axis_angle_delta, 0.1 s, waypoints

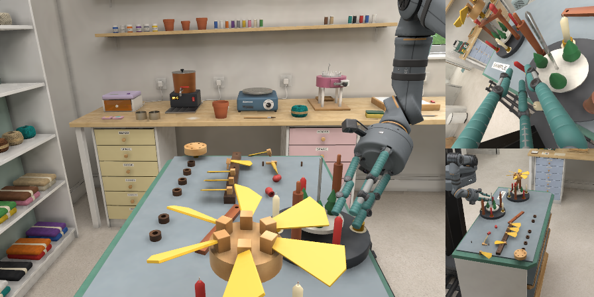R 331 139 929, 10 87 -49, 99 -11 0, 33. Base. Camera 196 715 1256, 56 -76 -33, -81 -58 -4

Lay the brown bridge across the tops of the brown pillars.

position: 0.3 0.5 1.0; rotation: 0.29 -0.93 0.22 0.8; gripper: 5.2
base: 0.0 0.0 0.0
